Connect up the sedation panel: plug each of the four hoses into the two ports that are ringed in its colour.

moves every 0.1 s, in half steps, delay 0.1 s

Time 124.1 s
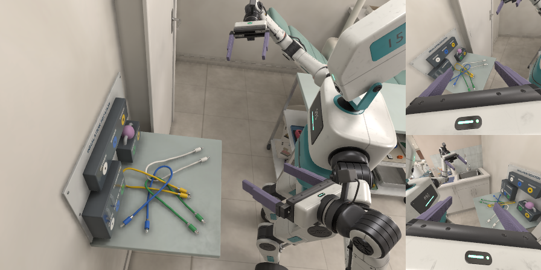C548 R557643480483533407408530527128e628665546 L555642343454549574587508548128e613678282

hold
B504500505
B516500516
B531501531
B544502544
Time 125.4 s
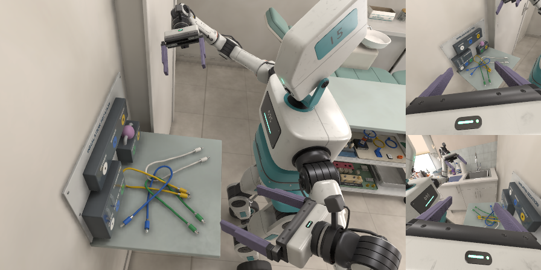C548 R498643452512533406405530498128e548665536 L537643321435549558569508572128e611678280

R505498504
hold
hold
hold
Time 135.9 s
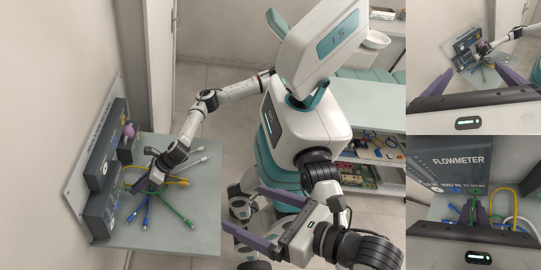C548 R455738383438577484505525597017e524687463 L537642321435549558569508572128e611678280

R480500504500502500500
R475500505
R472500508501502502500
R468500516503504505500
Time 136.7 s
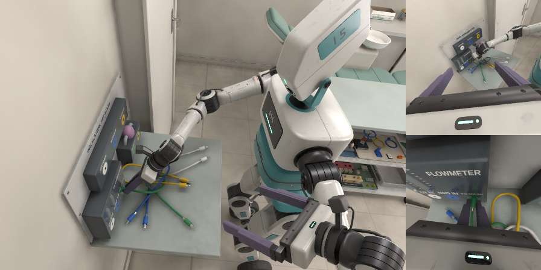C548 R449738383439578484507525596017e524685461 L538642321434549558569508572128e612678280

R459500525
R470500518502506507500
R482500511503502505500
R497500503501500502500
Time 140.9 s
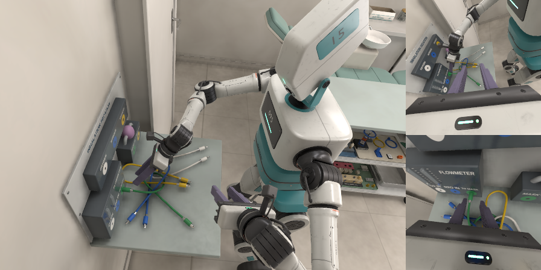C548 R459725390440578480499524597040e522683473 L530668347480559578597523507040e594683281

R535440571505480504500 L487546542490534505500e455490505
R535440573506480502500 L486546540491536503500e429520521
R535440573506480502500 L486546540491536503500e415532533
R535440573506480502500 L486548540491534503500e422534537
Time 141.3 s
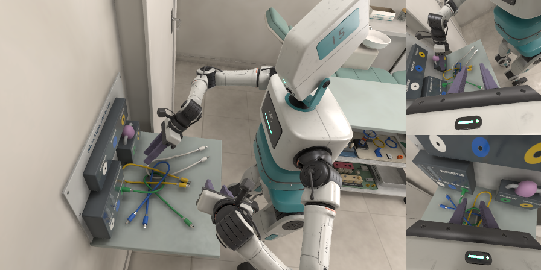C548 R467712406441577474484520597040e523678493 L527678356499565576594526479040e584681283

R535438573506478502500 L486546540490534505500
R535438573506478502500 L486546540490534505500
R535440573506480502500 L486546540488534505500
R537442574506480502500 L487544538488536505500
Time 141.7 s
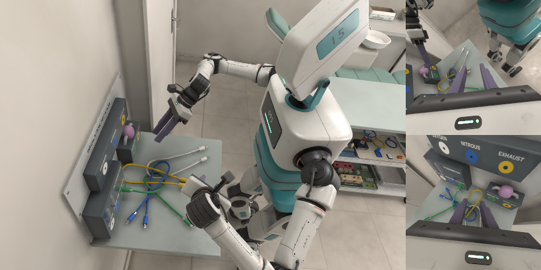C548 R475698422444576468468516593040e528672511 L524688365517570569584527453040e567688292

R536442575505478504500 L485544537490536505500
R537444578505478504500 L484544539490534505500
R539446580506478502500 L484542539490534505500
R538446582506478502500 L482542539490534505500e451488544
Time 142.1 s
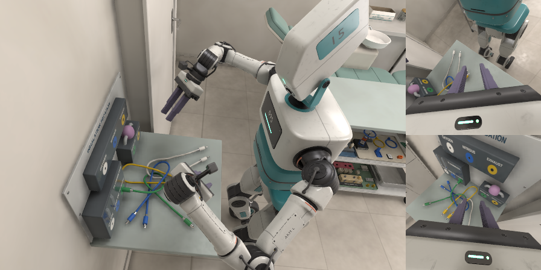C548 R484686439447576462453511588040e539667528 L520698373532576556566525429040e553690303

R538448582506478502500 L482542539490534505500e456476537
R539448580505478504500 L482542539490534505500e457472539
R541448581505478504500 L482542539490534505500e458472544
R540448583506480502500 L480542538490534505500e456468549
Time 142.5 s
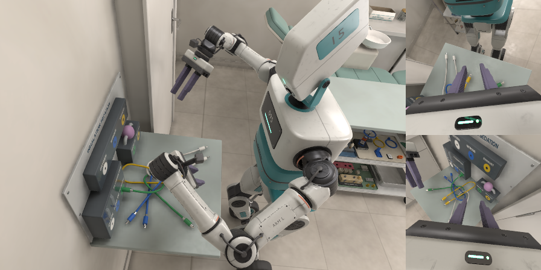C548 R492674457452576457439506579040e554662541 L517707382543581540544520412040e543686313

R538448582506480502500 L480542538490536505500e460466551
R536452575503480503500 L480540538490536505500e461460555
R531460565503482503500 L480540538490534505500e464458558
R524470551504486501500 L478542537490534505500e468460564
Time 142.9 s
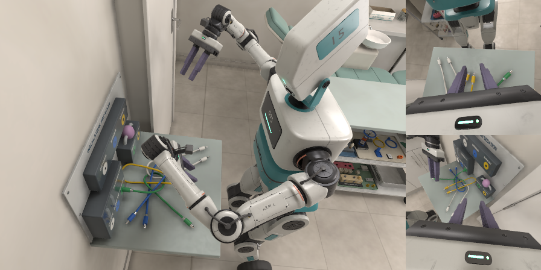C548 R501664474456577453428502569040e569659548 L512717390549585521517514402040e533679325

R514482529 L477542535492534506500e471462571
R506492514502498501500 L476540537492534506500e474464580
L478540537490536505500e483466585
L479542535490534505500e488474590
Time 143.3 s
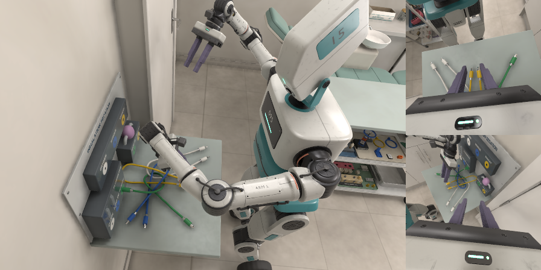C548 R504660480458577452424500565040e574658550 L507726398549587501490507401040e527670341

L480544532492528506500e494484582
L482542524494522507500e499496566
R500498500 L490538514497514503500e502504542
L494532507499508502500e505512518
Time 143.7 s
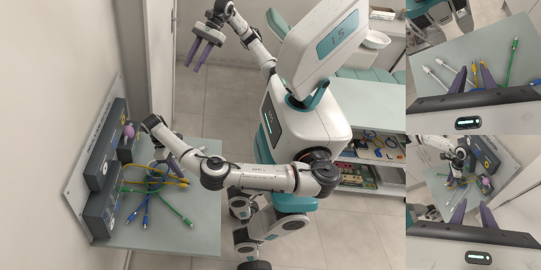C548 R504660480458577452424500565040e574658550 L504735405545588486470500405040e525667360

L497522503
L499512502
hold
hold
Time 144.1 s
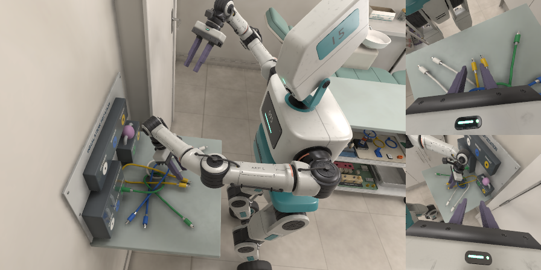C548 R504660480458577452424500565040e574658550 L503739405545588485468500405040e526669363

hold
hold
Le503512497
hold
Le502516499
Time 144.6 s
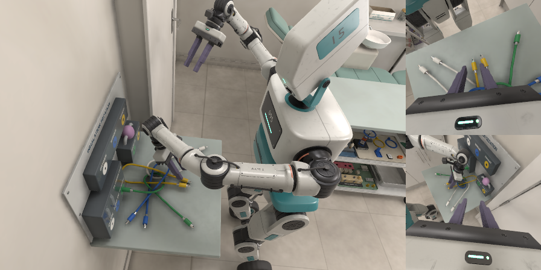C548 R504660480458577452424500566040e574658550 L503739405545588485468500405040e526670363

L500500500
hold
hold
hold
L506508495502496507486
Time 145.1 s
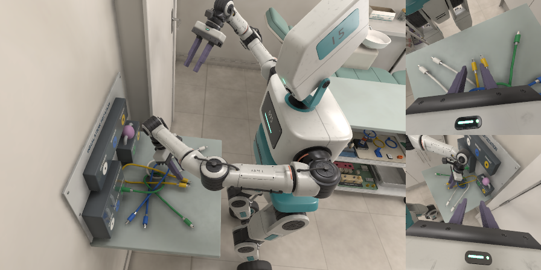C548 R504660480458577452424500566040e574658550 L503739405545588485468500405040e526672363

L514514494504492514500
L522522488506490521500
L524528488506490523500
L519530493504492516500
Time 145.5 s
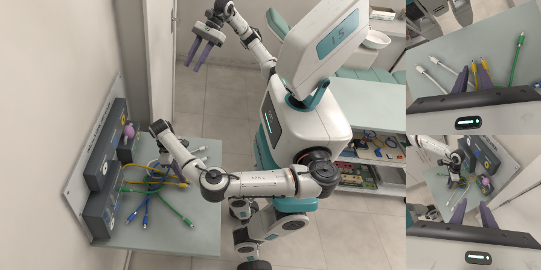C548 R504660480458577452424500565040e574658550 L506742404536593490473500404026e526673351

L509530498502496507500
L496524501
L484514504
L482506505
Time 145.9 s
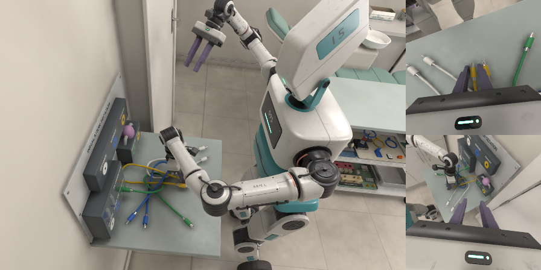C548 R504660480458577452424500566040e574658550 L508748403529595492477499403026e527676344

L486502504
hold
hold
L500498500502500501474
